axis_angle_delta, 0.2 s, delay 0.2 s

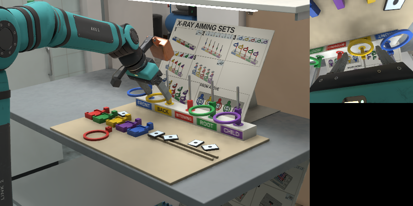R 619 475 85, 54 20 -82, -35 94 -1, 83. Camera 92 -961 545, 32 90 -31, 94 -35 -4

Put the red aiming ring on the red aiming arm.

position: -6.8 -2.7 -0.3; rotation: -0.16 0.19 0.97 0.5
